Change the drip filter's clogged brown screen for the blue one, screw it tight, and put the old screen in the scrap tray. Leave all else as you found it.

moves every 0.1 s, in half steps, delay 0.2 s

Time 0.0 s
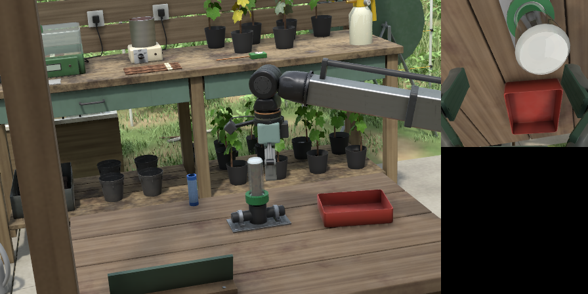C518 R520653673500600500505500600096e543601666

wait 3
R500502500e503498501
Re500500500
Re501498502
hold
Re500498500
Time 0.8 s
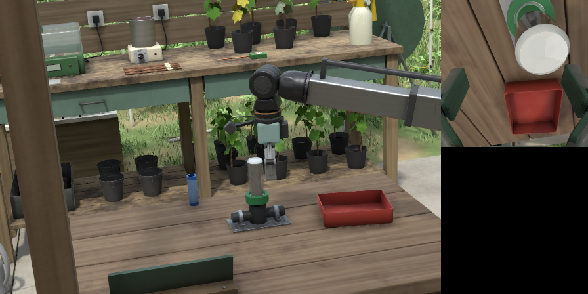C518 R520653673500600500505500600096e544600666

Re500498500
Re500494500
Re502494499
Re500496500
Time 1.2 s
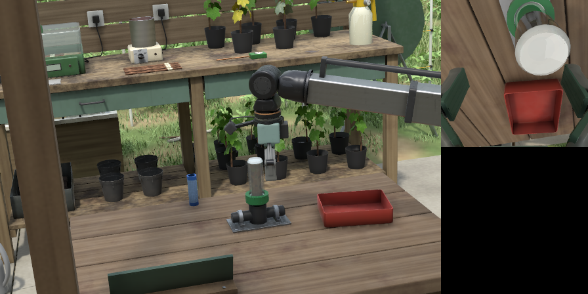C518 R520653673500600500505500600096e544600666

Re500496500
Re500494500
Re500494500
Re500494500
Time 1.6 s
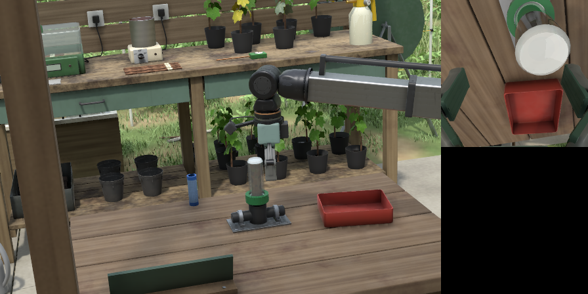C518 R520653673500600500505500600096e544599666

Re500492500
Re500494500
R500500500e500494500
Re500494500
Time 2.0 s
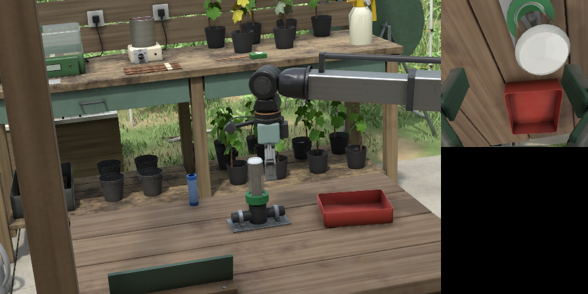C518 R520653673500600500505500600096e544598666

Re500494500
hold
R500498500e500494500
hold
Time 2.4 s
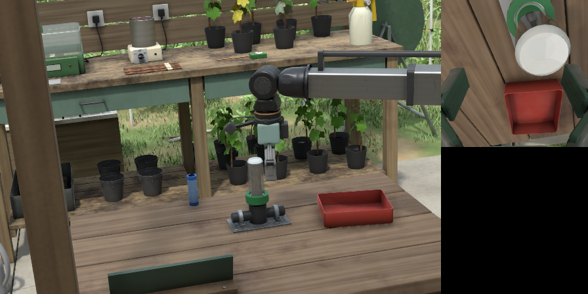C518 R520653673500600500505500600096e544597666

hold
hold
hold
hold
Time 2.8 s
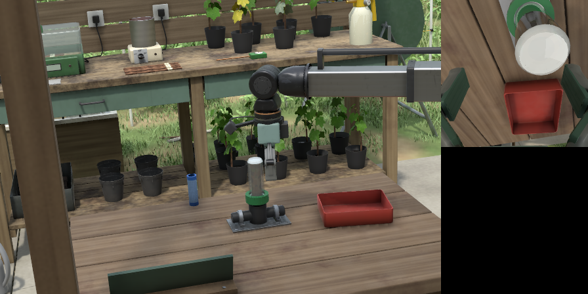C518 R520653673500600500505500600096e544596666

hold
R501498497 B500499500
R502498495 B501497500
R501498490 B501496500
R502500487 B501495500
R505500484 B502494500
R503500480 B502493500
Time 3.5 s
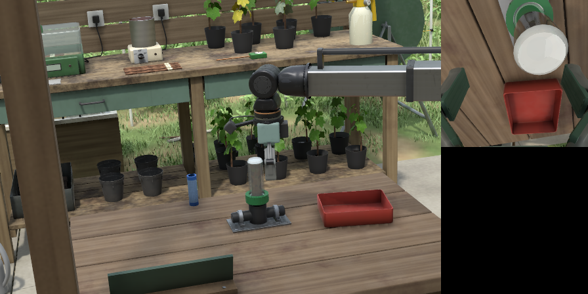C518 R520653673500600500505500600096e544596666

R505502479 B502492500
R506498474 B502491500
R505500472 B503490500
R505500472 B503489500
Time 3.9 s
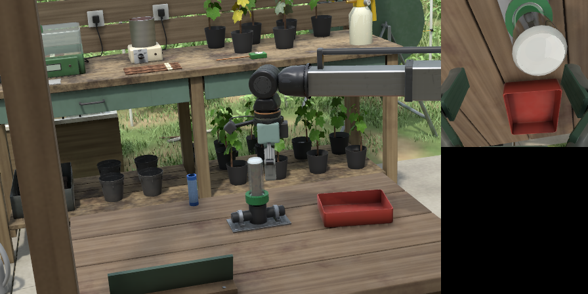C518 R520653673500600500505500600096e544596666

R506500469 B503488500
R509498467 B503487500
R507500462 B503486500
R508500461 B504486501
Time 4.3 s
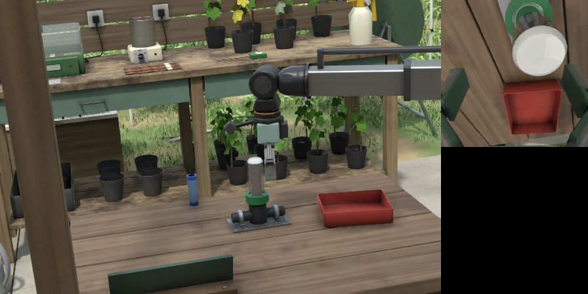C518 R520653673500600500505500600096e544596667

R507500459 B504486501
R509500458 B504485500
R509500458 B504485500
R508500457 B504484500
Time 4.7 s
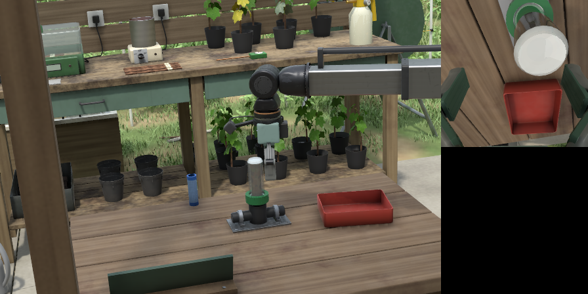C518 R520653673500600500505500600096e544596667

R509500454 B504484500
R509500454 B504484500
R509500454 B504484500
R509500454 B505483500
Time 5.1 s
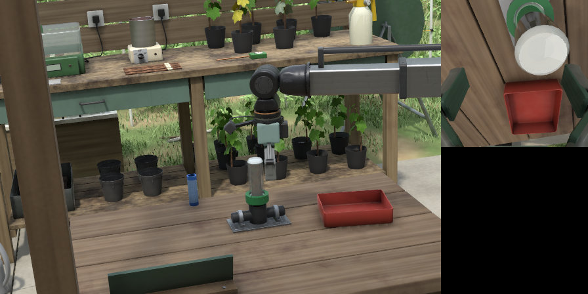C518 R520653673500600500505500600096e544596668

R509500454 B505483500
R510500456 B504484500
R510500456 B504485500
R510500456 B504485500
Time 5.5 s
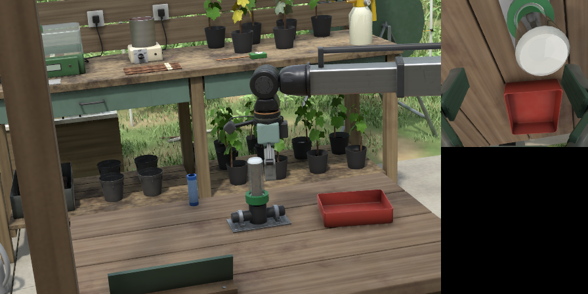C518 R519653673500600500505500600096e544596669

R507500459 B504485500
R510500460 B504485501
R507500459 B503486501
R508500461 B503487500
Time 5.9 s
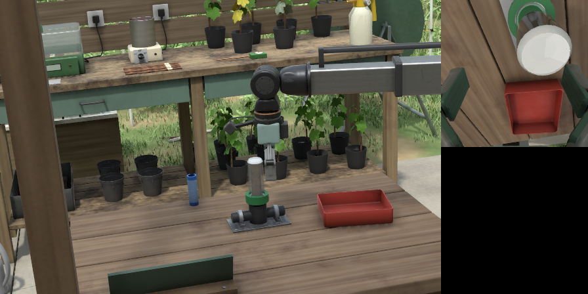C518 R520653673500600500505500600096e545596669

R508500464 B503488500
R507500467 B503488500
R508500468 B503489500
R505500472 B503490500
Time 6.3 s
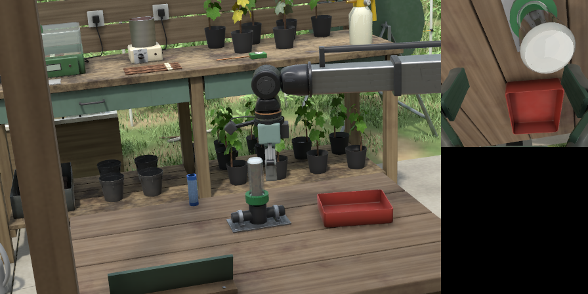C518 R520653672500600500505500600096e545596669

R504500475 B502491500
R504500477 B502492500
R505498479 B502493500
R503500480 B501494500
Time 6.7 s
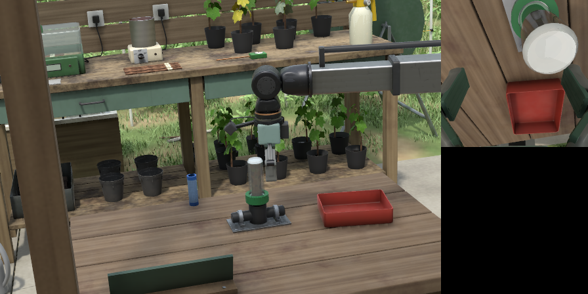C518 R520653671500600500505500600096e545596670

R504500486 B501496500
R503500489 B501497500
R500502491 B501498500
hold
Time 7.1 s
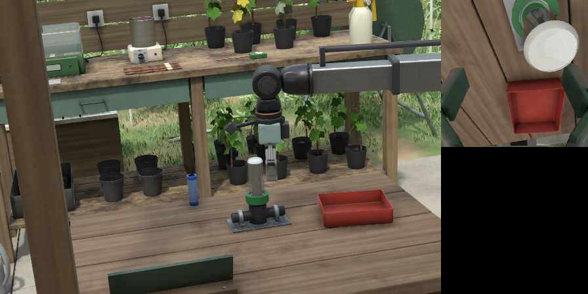C518 R520653671500600500505500600096e545596670

R501500497
hold
hold
hold
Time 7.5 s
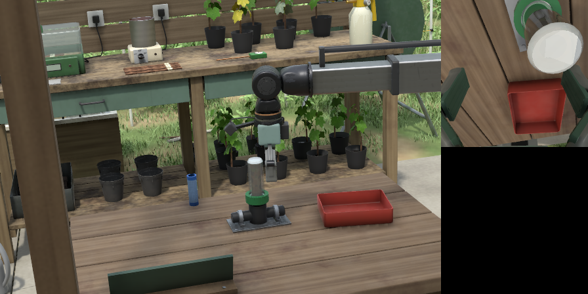C518 R520653671500600500505500600096e545596669

R501500493501518506500
R499500487502540512500
R501502477506570519500
R502502470510594526500
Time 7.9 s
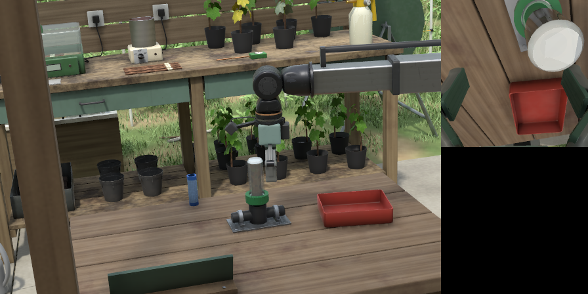C518 R520653670498600500510500600096e545596669

R503502464516610530500
R501502461521618530500
R497502465526622527500
R489504472529622523500
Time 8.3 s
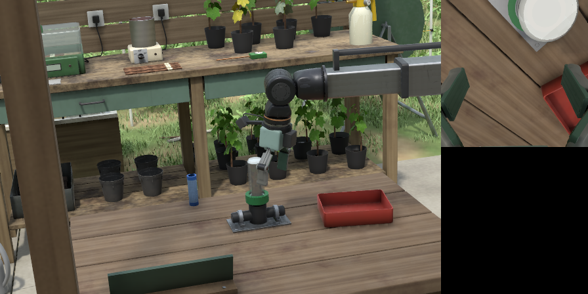C518 R520654665487599511558498581096e552597661

R478506485530622518500
R464508497531618510500
R448512510531616506500
R435514519530614500500
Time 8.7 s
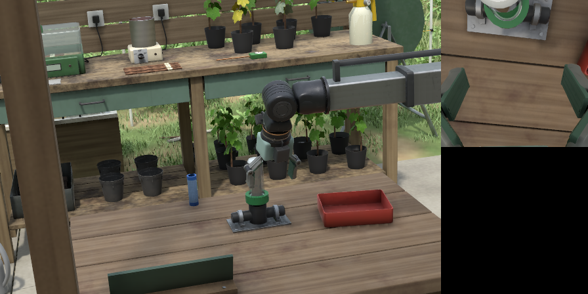C518 R519654661492593535597499526096e550600645

R429516528529612495500
R426514531526606490500
R436512528521590488500
R448510522515570490500
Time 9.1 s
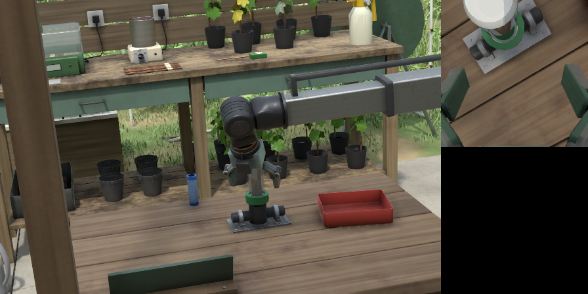C518 R508657664519586547593500463096e526605640

R468506513511544494500
R483502507505524497500
hold
hold
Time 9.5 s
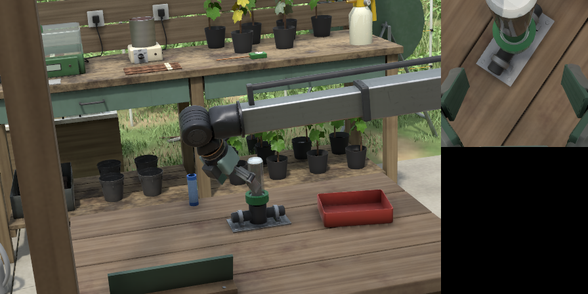C518 R500658668541581542572500431096e503610645

hold
hold
R514516513500498500480
R529534528
R545550544
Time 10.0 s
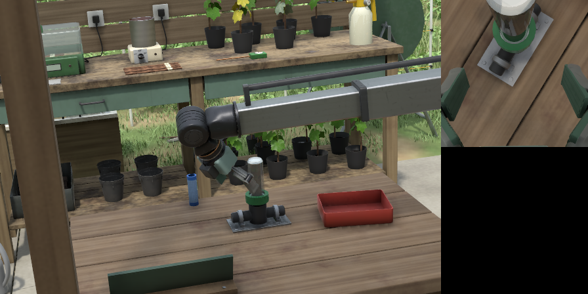C518 R500658668542581542571500429096e501611646

R550556550
R546552546
R536542537
R520524521
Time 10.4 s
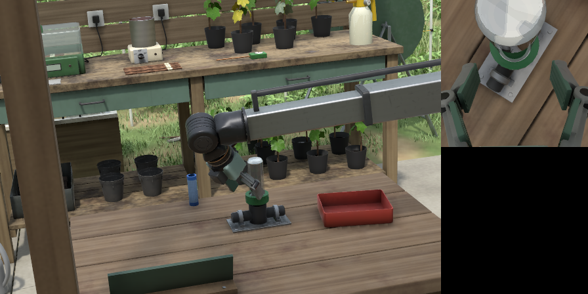C518 R506665673541581542571500430076e507616651

R510512510
hold
hold
R500500500500500500460
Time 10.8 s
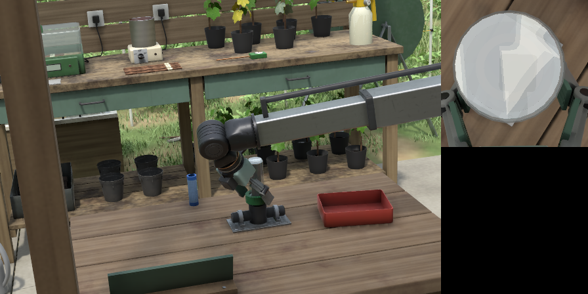C518 R510670678541581542571500430076e511621655

R500500500500500500460
R500500500500500500460
R500500500500500500460
R500500500500500500490
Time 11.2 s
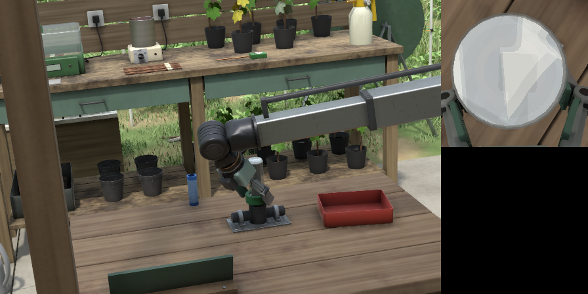C518 R510670678541581542571500430071e512621655

R500500500500500500490
R500500500500500500490
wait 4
R500500500500476500500
R500500500500448500500
R502500499500412500500
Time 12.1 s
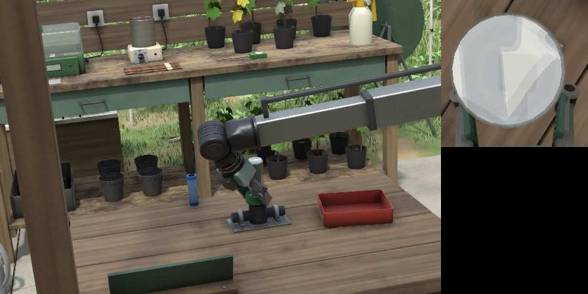C518 R510670678541581542571500430056e512621655

R502500499500386500500
R502500499500372500500
R503500501500364500500
R503500501500362500500
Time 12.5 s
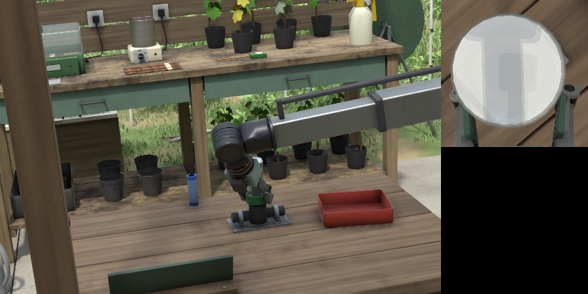C518 R510670678527581553589500455056e523621648

R503500501500362500500
R503500501499368498500
R503500501499372498500
R501500502500380500500
